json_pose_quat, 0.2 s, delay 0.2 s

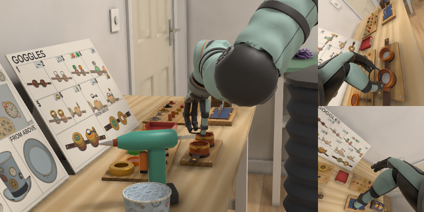R 405 1 407, 0 0 -100, 100 0 0, 81, tips 13 -10 103, 18 89 104, 3 90 105. L 337 177 77, 1 0 -100, -86 52 -1, 35, tips 14 -14 104, 20 -61 105, 6 -62 105. Camera -214 1082 374, 57 -79 -22, -81 -58 -3
{"right": {"position": [0.405, 0.001, 0.407], "rotation": [0.001, 0.707, 0.707, 0.001], "gripper": 0.081, "thumb": [0.013, -0.010, 0.103], "index": [0.018, 0.089, 0.104], "middle": [0.003, 0.090, 0.105]}, "left": {"position": [0.337, 0.177, 0.077], "rotation": [0.003, -0.491, 0.871, -0.002], "gripper": 0.035, "thumb": [0.014, -0.014, 0.104], "index": [0.020, -0.061, 0.105], "middle": [0.006, -0.062, 0.105]}}

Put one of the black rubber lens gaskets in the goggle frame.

{"right": {"position": [0.405, 0.002, 0.406]}, "left": {"position": [0.330, 0.167, 0.063], "rotation": [0.002, -0.487, 0.873, 0.002], "gripper": 0.020, "thumb": [0.013, -0.019, 0.104], "index": [0.020, -0.060, 0.104], "middle": [0.005, -0.060, 0.105]}}
